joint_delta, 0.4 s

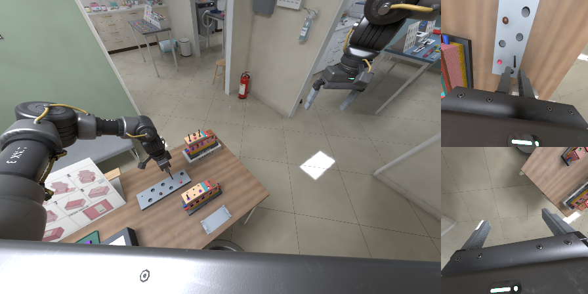R joints 126 34 -121 87 -84 30 136, 560 -337 1316, 0 0 -100, 0 100 0, 110. L joints 82 36 -118 91 -57 -7 92, 505 302 942, 0 0 -100, 79 61 -1, 17. Torso joints 931. Base. Camera 126 3 1620, 62 3 -78, 4 -100 0

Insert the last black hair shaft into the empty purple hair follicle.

L455482497446533493469501 B500500500
